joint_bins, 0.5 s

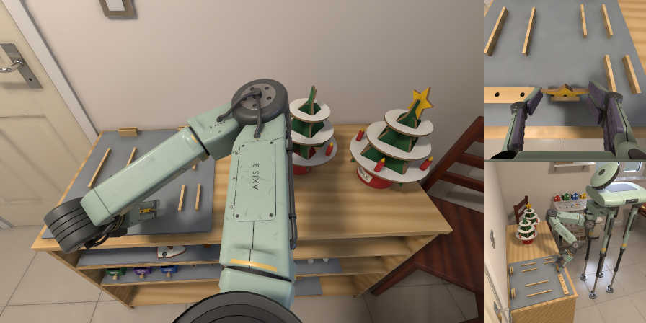R joints 15 104 -103 135 -122 92 124, 596 258 55, 62 -1 -78, -1 -100 0, 78. Torso joints 604. Base. Head -3 46. Camera 237 -4 595, 70 -3 -72, -5 -100 0

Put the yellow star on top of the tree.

133 136 145 129 143 131 121 145 128 128 128 128 128 128
